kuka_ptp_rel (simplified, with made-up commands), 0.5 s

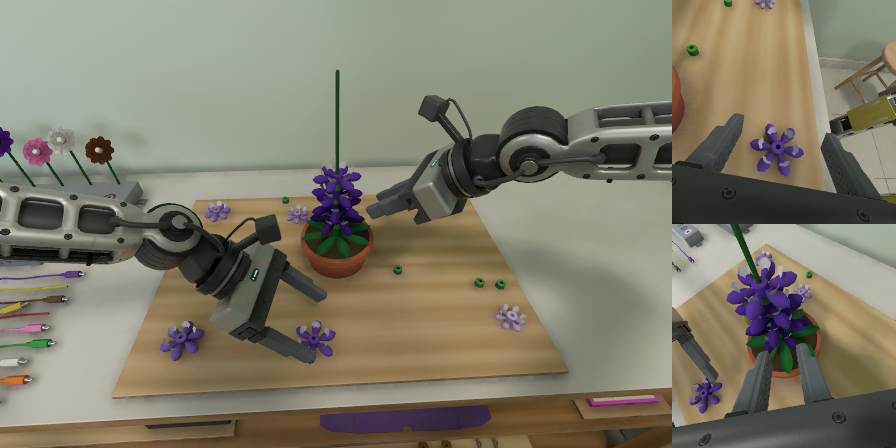R joints 110 63 -121 118 -93 26 6, 483 -156 158, 49 56 -67, 76 -65 0, 26. L joints 98 28 -125 103 -30 30 -82, 362 -29 68, -24 -70 -67, -95 32 0, 80. Torso joints 341. Base. Head -11 42. Camera 122 -16 461, 73 -14 -67, -19 -98 0

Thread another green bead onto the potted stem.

R: PTP_REL {A1 -10.69, A2 4.95, A3 -1.78, A4 -3.56, A5 7.59, A6 -7.33, A7 -20.83}
L: PTP_REL {A1 0.03, A2 0.00, A3 -0.03, A4 0.06, A5 -0.01, A6 -0.05, A7 0.02}
